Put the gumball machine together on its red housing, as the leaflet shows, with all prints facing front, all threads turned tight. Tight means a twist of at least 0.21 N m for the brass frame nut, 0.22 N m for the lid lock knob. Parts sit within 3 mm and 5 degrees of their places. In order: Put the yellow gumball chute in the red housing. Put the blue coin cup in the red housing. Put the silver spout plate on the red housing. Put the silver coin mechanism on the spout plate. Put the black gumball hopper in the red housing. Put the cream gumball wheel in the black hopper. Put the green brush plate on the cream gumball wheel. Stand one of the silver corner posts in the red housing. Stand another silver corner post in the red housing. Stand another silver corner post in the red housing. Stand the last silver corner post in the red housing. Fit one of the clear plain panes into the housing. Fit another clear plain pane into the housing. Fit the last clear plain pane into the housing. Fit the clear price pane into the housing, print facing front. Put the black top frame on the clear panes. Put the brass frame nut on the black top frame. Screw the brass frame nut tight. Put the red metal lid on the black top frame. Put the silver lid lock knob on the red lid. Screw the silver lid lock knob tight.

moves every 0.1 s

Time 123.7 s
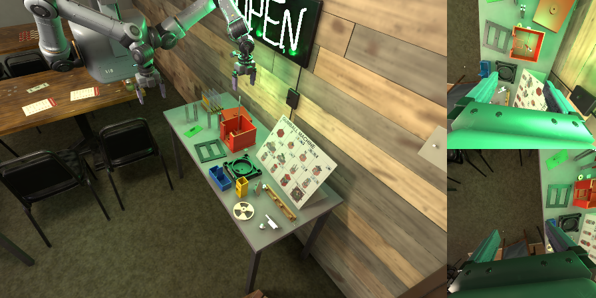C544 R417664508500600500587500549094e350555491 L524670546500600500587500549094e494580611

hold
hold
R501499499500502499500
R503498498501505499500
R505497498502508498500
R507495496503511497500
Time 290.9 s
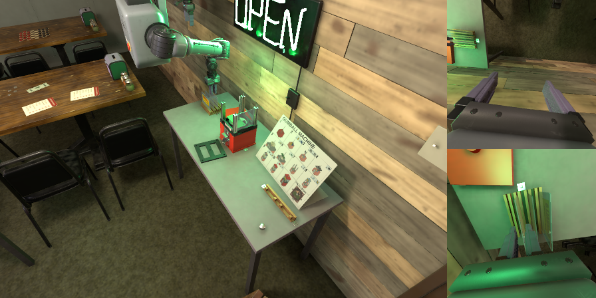C544 R480747652503600501413503451019e494641589 L437658746500600500459500591094e369568723

R500515500
hold
hold
R501500500500500500481
hold
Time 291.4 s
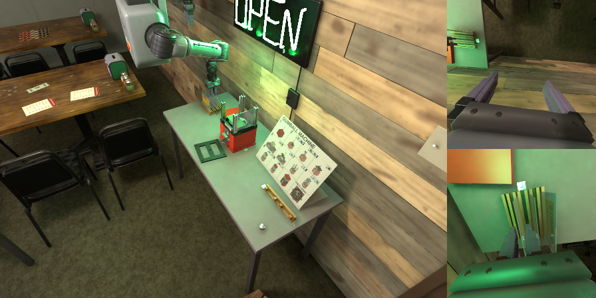C544 R480751652503600502413503450019e493643589 L437658746500600500459500591094e369568723

R500500500
hold
hold
hold
hold
hold
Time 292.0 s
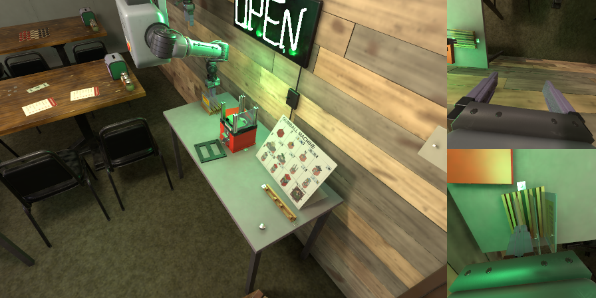C544 R480751652503600502413503450002e493643589 L437658746500600500459500591094e369568723

R500488500
R501476500e509484499
R505472498500496500500
R510471496500491500500
R519466490499481500500
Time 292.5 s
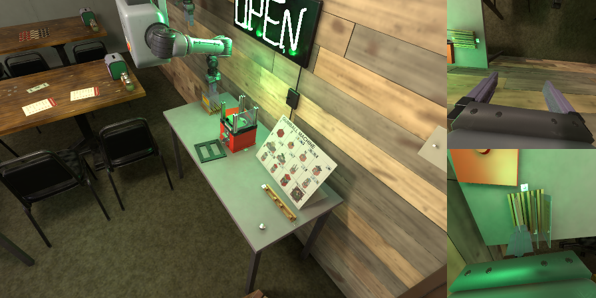C544 R481741651503600502415504447002e498635587 L437658746500600500459500591094e369568723

R529460485499472500500
R534458479499466501500
R533458475499462501500e522456472
R531458472500459501500e520453469
R529459469499458501500
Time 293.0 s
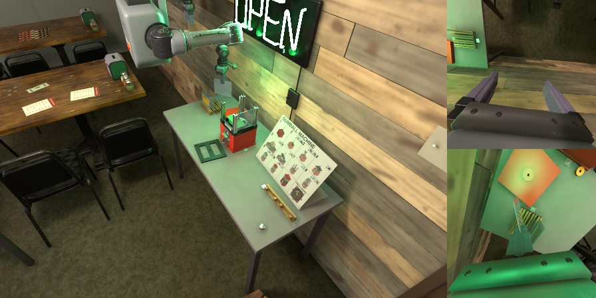C544 R499716639501600503469503405002e510612573 L437658746500600500459500591094e369568723

R527460465499457500500
R525461462499456500500
R523461460499455500500
R521461459499455500500
R518461459499456500500e496462459
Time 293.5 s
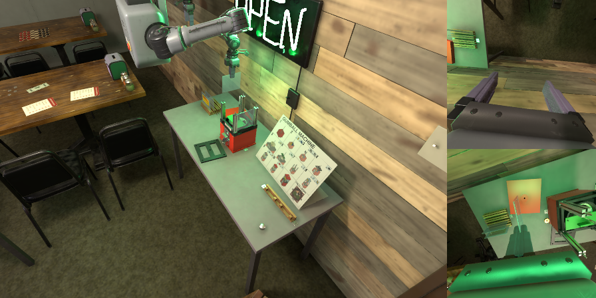C544 R512694617499600501550501414002e514591551 L437658746500600500459500591094e369568723

R517462458499457500500e492463459
R518463457499457500500e489466458
R519465455499456500500
R522473453499455500500
R525482451500454500500
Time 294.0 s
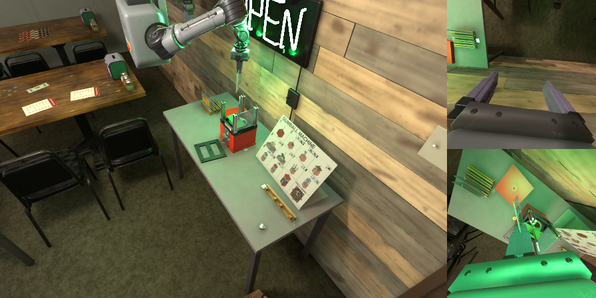C544 R523675593500600500598500480002e508574527 L437658746500600500459500591094e369569723

R528491450500455500500e493505456
R529499452500458499500e497518459
R524508462499467499500
R516514473499477499500e500514483
R509518487500488500500e504518490
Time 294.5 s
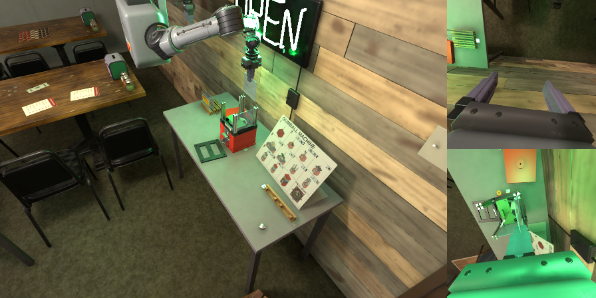C544 R535676570500600500589500547002e505580508 L437658746500600500459500591094e369568723

R503519496500496500500e505515498
R500512500
hold
hold
hold
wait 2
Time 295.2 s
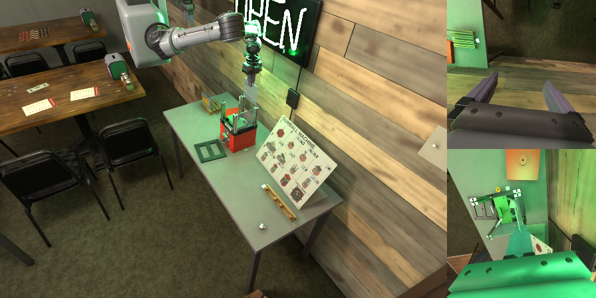C544 R536681569500600500587500550002e507584507 L437658746500600500459500591094e369569723

hold
R500501500
R500503501
R500504501
R500504501
R500504500
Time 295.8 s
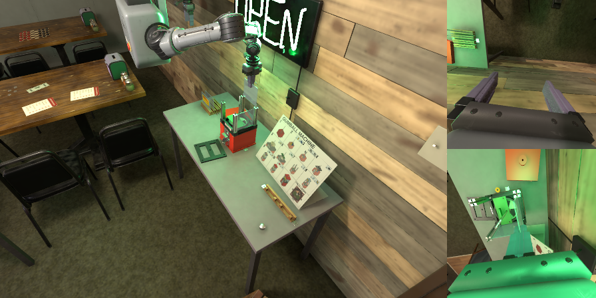C544 R536683569500600500587500550002e507584508 L437658746500600500459500591094e369569723

R500505500
R500504500
hold
hold
R500508500e503510499
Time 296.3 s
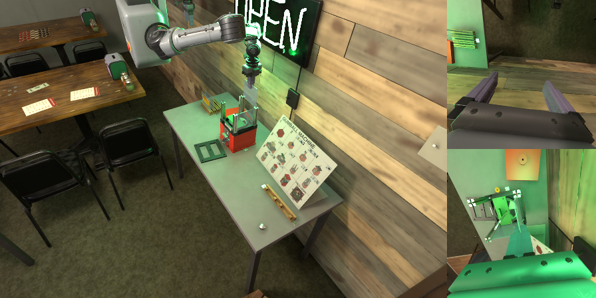C544 R536684569500600500587500550002e508585508 L437658746500600500459500591094e369569723

R500518500e505518498
R499529499
R500537500e507523502
R500540500e508530504
R500539500e506525503
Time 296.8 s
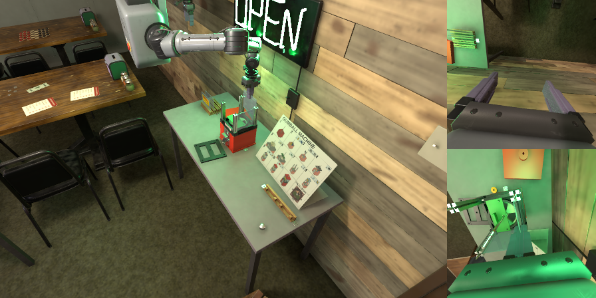C544 R536703569500600499587500549002e511597509 L437658746500600500459500591094e369568723

R500532500
R500523500
R500516500
R500511499
R500505500
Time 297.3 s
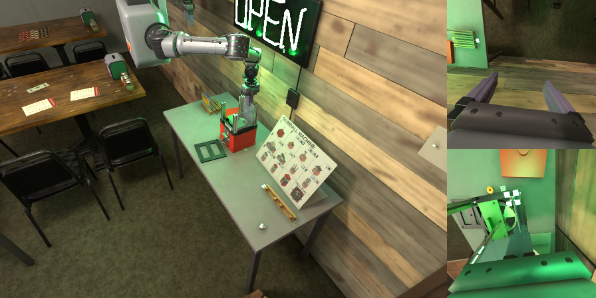C544 R536713569500600500587500550002e513604511 L437658746500600500459500591094e369569723

hold
hold
R500500500500500500514
hold
hold
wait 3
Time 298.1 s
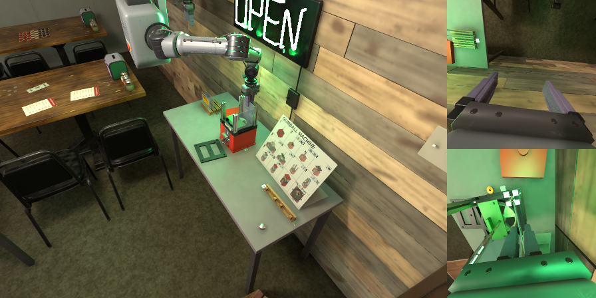C544 R536713569500600500587500550016e513604511 L437658746500600500459500591094e369569723

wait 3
R500497500 L500498500
R500491500e500491500 L500492500e500492500
R500484500e500483501 L500484500e500483500
R500478501e500478500 L500477500e500478500
R500474500e499477499 L500474500e500477499
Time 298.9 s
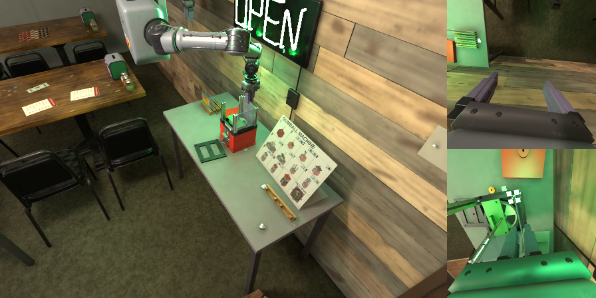C544 R536708569500600500587500550016e513598511 L437653746500600500459500591094e369562722

R500476500e500478499 L500476500e500478499
R500480500e500480500 L500480500e500480500
R500481500e500480501 L500481500e500480500
R500481500e500480501 L500481500e500481500
R500485500e501483501 L500486500e500483502
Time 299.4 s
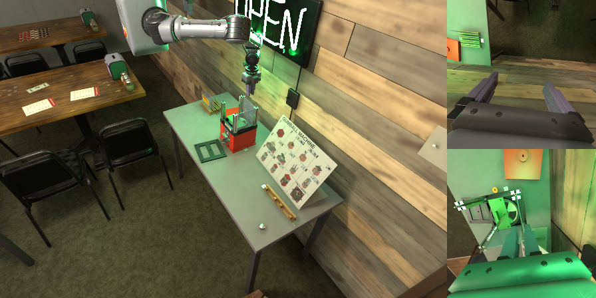C544 R536694569500600500587500550016e513586511 L437640746500600500459500591094e369551722

Re501491502 L500494500e500490502
hold
hold
hold
hold
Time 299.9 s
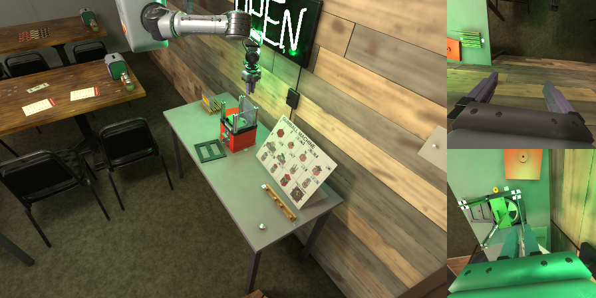C544 R536693569500600500587500550016e513583511 L437638746500600500459500591094e369548723

R493495508500509500500
R484490518500519500500
R474491531500529500500
R466495539500539501500
R462500545500545501500
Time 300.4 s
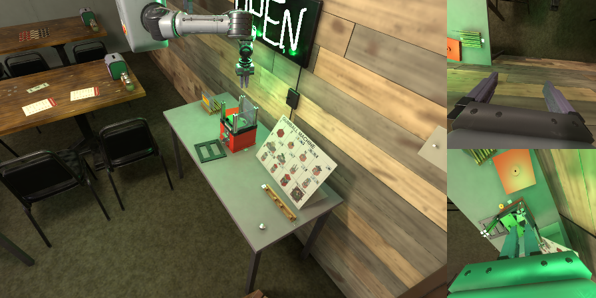C544 R527689579500600500599500517016e515585518 L437638746500600500459500591094e369548723

R461504546500547500503e508511539
R462511547500548500500
R465518547500548501500
R467525545501547501500
R469528544501547500500
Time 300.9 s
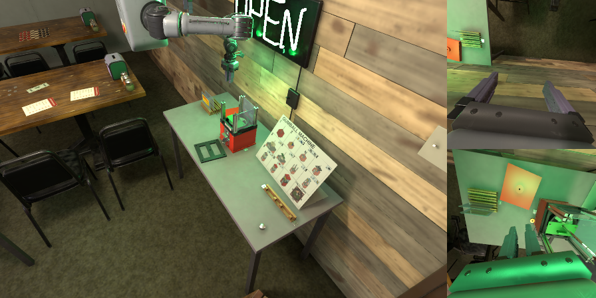C544 R506697607499600500569501427019e517597542 L437638746500600500459500591094e369547723

R469530543500548500500
R469531543500548500500e487534545
R469532542501549499500e483534542
R469533540501551499500e478537539
R470535538501551499500e473538536
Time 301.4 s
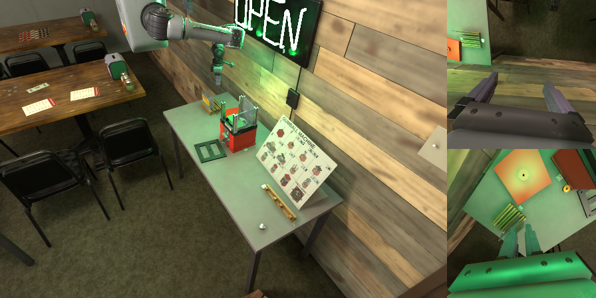C544 R488715631500600502482502402019e509616566 L437638746500600500459500591094e369548723

R470538535501550499500e468539534
R472539532501547500500e465537531
R475539528501542500500
R483532519500530499500
R491523511500518499500
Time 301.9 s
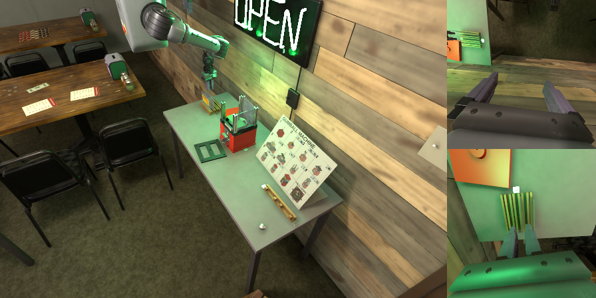C544 R475734646501600501419502442019e491635582 L437638746500600500459500591094e369548723

R498512504501508499500
hold
hold
hold
hold
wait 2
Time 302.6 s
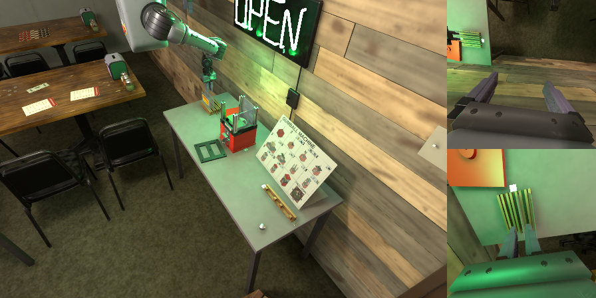C544 R474738648503600502413503451019e489637583 L437638746500600500459500591094e369548723

R500513500
R499525500
R498528500
R501525500
R502515500
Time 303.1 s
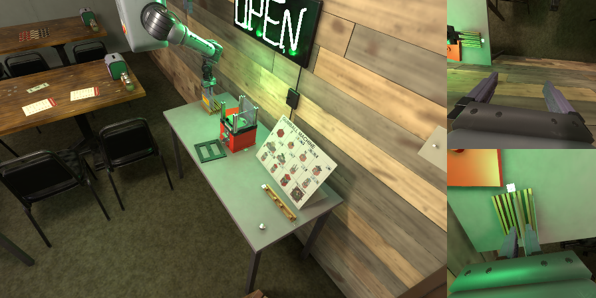C544 R473748648503600501413503451019e483641585 L437638746500600500459500591094e369548723

hold
hold
R500500500500500499481
R500500500
hold
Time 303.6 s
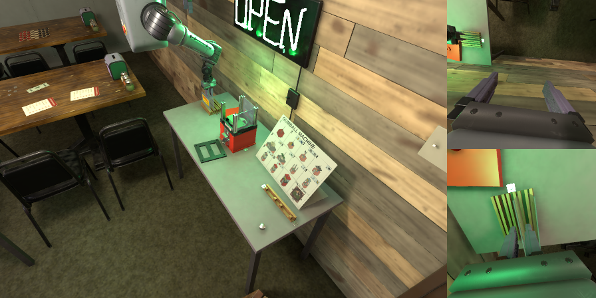C544 R473751648503600501413504451012e482642585 L437638746500600500459500591094e369548723

hold
hold
hold
R500488500
R501477500
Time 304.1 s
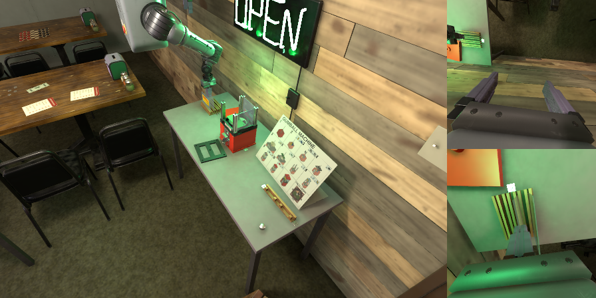C544 R473747648503600502413504451002e483641584 L437638746500600500459500591094e369548723

R504471498500498501500
R507468496500495501500e522483492
R514461489500489500500
R520456483499483500500
R524454478499478501500
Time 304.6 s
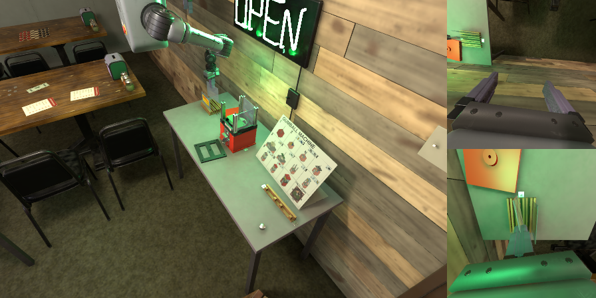C544 R481726642503600502425503434002e497631577 L437638746500600500459500591094e369548723

R525455474499475501500e533460476
R524458468499470500500e532455472
R523462463499466501500e527459468
R522464460498463501500e523458466
R522463460498462500500e519452467
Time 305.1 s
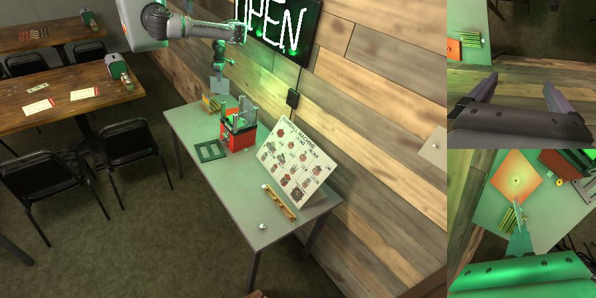C544 R493704623501600502478502403002e513608560 L437638746500600500459500591094e369548723

R521464459499466500500e515455461
R520466458499472501500
R520469455498477501500
R520470454499480500500
R519472453500482500500
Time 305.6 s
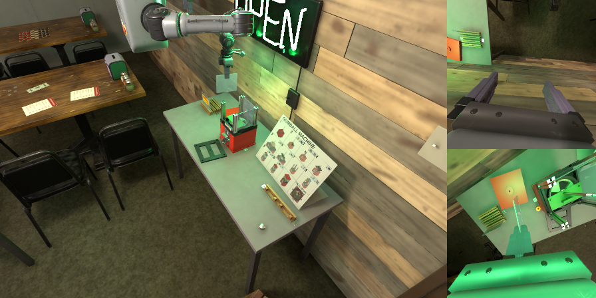C544 R504686599501600501525501403002e518589535 L437638746500600500459500591094e369548723

R518474452499484500500
R518478454499485500500
R516482458499487500500e488486456
R512491467499490500500e490492468
R508500480500494500500e493499480
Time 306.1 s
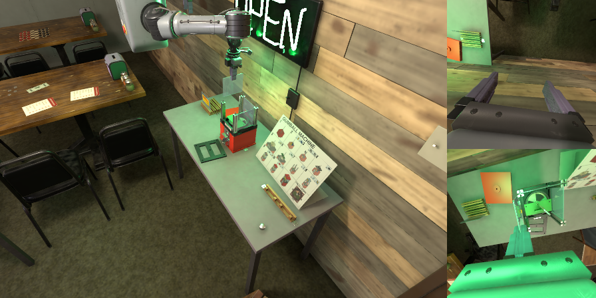C544 R512676578500600500547500412002e512582510 L437638746500600500459500591094e369548723

R504510491500497500500
R501515497
R500510500
hold
hold
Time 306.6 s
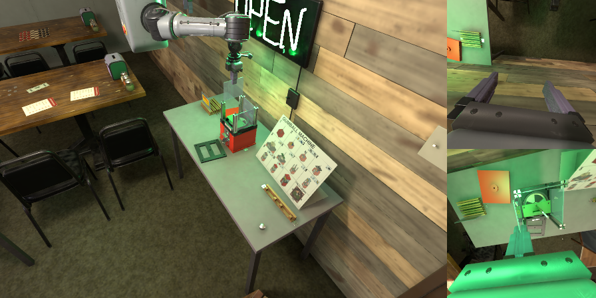C544 R513681575500600500549500413002e512584508 L437638746500600500459500591094e369548723

hold
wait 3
R500501500
R500503501
R500504501
R500505500
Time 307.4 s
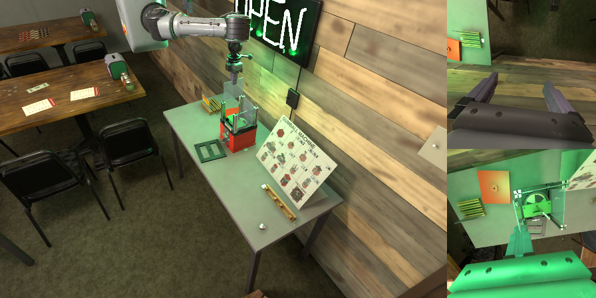C544 R513682576500600500549500413002e512585508 L437638746500600500459500591094e369548723

R500505499
R500505500
R500503500
R500501500
hold
hold
